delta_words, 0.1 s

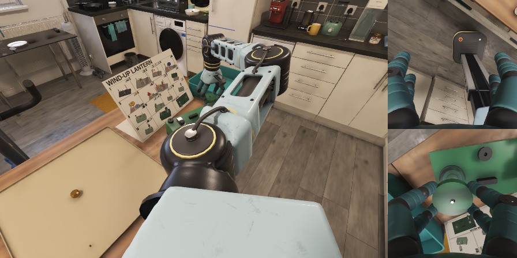R 71 451 669, 0 100 0, -90 0 -44, 39, tips 19 -27 131, 19 28 131, -19 29 131, -19 -28 131. L -303 278 -275, 0 100 0, 12 0 99, 112, tips 19 66 131, 19 -66 131, -19 -66 131, -19 66 131. Base. Head -83 44. Camera 622, 0 69 72, 100 0 0

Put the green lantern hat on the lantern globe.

R right 1 down 7 tipaway 0 close 15t500509498i501484496m501483496r501516496 L right 0 tipaway 0 B500500500 E501500
